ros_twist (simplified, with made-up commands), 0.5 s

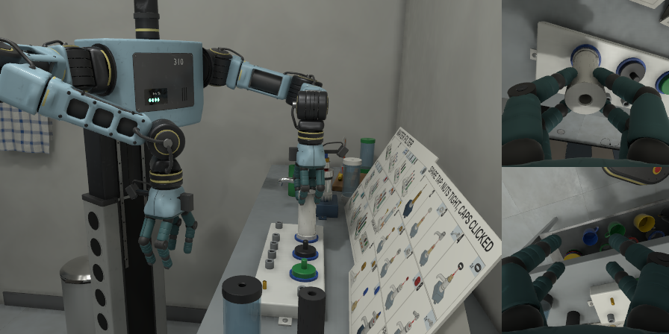R 399 -250 101, 0 0 -100, -26 97 0, 50, tips 18 -33 131, 19 33 131, -19 33 131, -19 -33 131. L 481 113 137, -1 -1 -100, 71 -71 0, 15, tips 19 15 129, 19 -16 129, -19 -17 130, -19 17 130. Base. Camera 1007 -755 464, -61 75 -24, 78 63 0

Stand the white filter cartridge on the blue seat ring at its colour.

right_twist: {linear: {x: 0.000, y: 0.000, z: 0.000}, angular: {x: 0.00, y: 0.00, z: 0.00}}
right_gripper: {position: 0.051}
right_thumb: {thumb_x: 0.000, thumb_y: 0.000, thumb_z: 0.000}
right_index: {index_x: 0.000, index_y: 0.000, index_z: 0.000}
right_middle: {middle_x: 0.000, middle_y: 0.000, middle_z: 0.000}
right_ring: {ring_x: 0.000, ring_y: 0.000, ring_z: 0.000}
left_twist: {linear: {x: 0.001, y: 0.000, z: -0.013}, angular: {x: 0.00, y: 0.00, z: 0.00}}
left_gripper: {position: 0.000}
left_thumb: {thumb_x: 0.005, thumb_y: -0.005, thumb_z: -0.008}
left_index: {index_x: 0.000, index_y: 0.000, index_z: 0.000}
left_middle: {middle_x: -0.006, middle_y: -0.002, middle_z: 0.004}
left_ring: {ring_x: -0.006, ring_y: 0.002, ring_z: 0.002}
cmd_vel: {linear: {x: 0.000, y: 0.000}, angular: {z: 0.000}}
